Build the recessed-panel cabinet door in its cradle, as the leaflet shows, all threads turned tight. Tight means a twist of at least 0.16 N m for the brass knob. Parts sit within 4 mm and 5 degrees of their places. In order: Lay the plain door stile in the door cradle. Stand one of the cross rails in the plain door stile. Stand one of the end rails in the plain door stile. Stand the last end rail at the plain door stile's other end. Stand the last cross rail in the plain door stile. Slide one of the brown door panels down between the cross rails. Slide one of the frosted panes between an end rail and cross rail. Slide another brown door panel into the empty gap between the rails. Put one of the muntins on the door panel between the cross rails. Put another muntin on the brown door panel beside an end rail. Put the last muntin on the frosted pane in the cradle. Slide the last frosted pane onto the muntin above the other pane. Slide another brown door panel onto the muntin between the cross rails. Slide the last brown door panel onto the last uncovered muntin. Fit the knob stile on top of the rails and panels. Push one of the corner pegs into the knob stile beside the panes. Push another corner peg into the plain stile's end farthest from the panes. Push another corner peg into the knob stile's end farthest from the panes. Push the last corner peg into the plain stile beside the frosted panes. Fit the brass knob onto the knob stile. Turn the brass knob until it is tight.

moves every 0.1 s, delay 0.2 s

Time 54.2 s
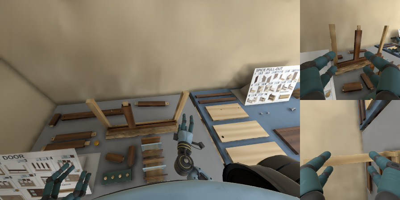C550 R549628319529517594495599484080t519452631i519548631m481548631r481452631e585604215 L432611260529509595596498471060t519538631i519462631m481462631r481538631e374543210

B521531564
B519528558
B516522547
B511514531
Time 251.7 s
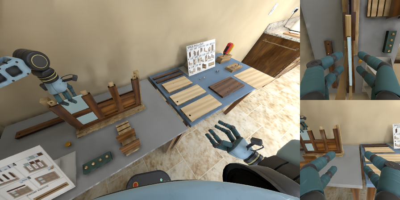C550 R575610300442510581581507558060t519462631i519538631m481538631r481462631e615533279 L395600336499600502546502411033t519525631i519476631m481477631r481524631e381540259

hold
L500497499
L500491498
L501480497
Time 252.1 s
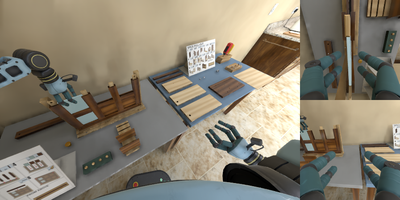C550 R575610300442510581581507558060t519462631i519538631m481538631r481462631e615533279 L395600336499600502546502411035t519525631i519474631m481474631r481525631e381540259

L505470494
L513465488
L524466482499500500500
L536478475498500500500
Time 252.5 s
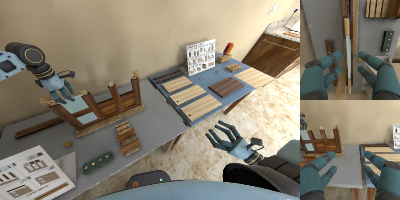C550 R575610300442510581581507558060t519462631i519538631m481538631r481462631e615533279 L396593335499600502546502411035t519525631i519474631m481474631r481525631e381539259

L547493470497500501500
L555512468e500498499
L559525469497499501500e503498505
L561535470498499501500
